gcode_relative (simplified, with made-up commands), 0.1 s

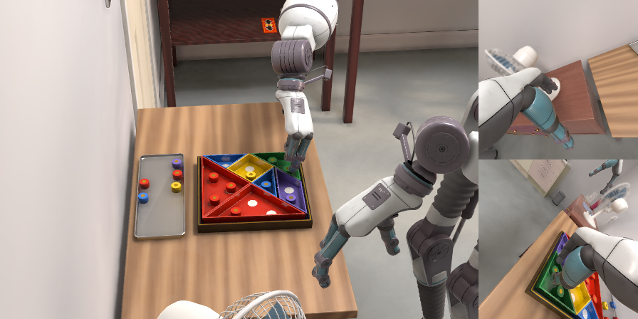R 446 -203 54, 20 0 -98, 27 96 5, 13, tips 21 35 153, 23 82 155, 9 55 89. L 591 317 247, 0 0 -100, -100 0 0, 119, tips 21 13 152, 30 -130 154, 6 -130 154. Base. Camera 1117 1041 1132, -31 -73 -61, -91 40 -1

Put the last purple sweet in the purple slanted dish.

T1 G91 G1 X4.7 Y-3.2 Z7.7 A0.0 B0.0 C0.0 S13.4
T1 M100 (middle) 0.0 0.4 1.1
